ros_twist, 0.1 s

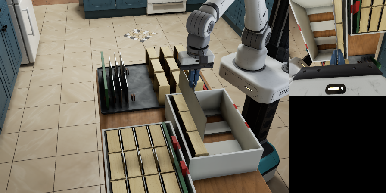R 615 201 260, 0 0 -100, 93 -38 1, 2. Base. Camera 1212 848 876, -41 -67 -62, -85 53 0

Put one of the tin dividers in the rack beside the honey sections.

twist: {linear: {x: -0.015, y: 0.122, z: -0.008}, angular: {x: 0.00, y: 0.00, z: 0.00}}
gripper: {position: 0.000}
cmd_vel: {linear: {x: 0.000, y: 0.000}, angular: {z: 0.00}}
